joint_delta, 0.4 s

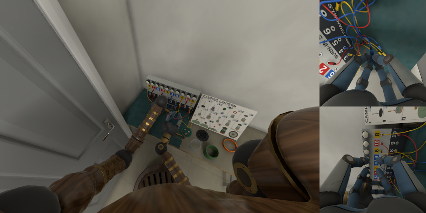R joints 0 -28 -25 113 -103 -59 -42, 510 -223 216, 81 -59 0, 42 57 -70, 36, tips 0 -27 179, 28 0 179, 0 28 179, -27 -4 178. L joints -15 19 -28 96 -10 -96 46, 648 -93 135, 42 5 -91, -90 -8 -42, 0, tips 0 11 180, 12 -2 181, -1 -6 182, -10 2 181. Torso joints 511. Base. Head -10 54. Camera 105 -14 945, 57 -11 -81, -18 -98 0

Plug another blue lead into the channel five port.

R501502499498502500497499t500500500i501500500m500500500r499506501 L553463507556590571318500t500465474i450503456m501551456r550498456 B500500500 E500500
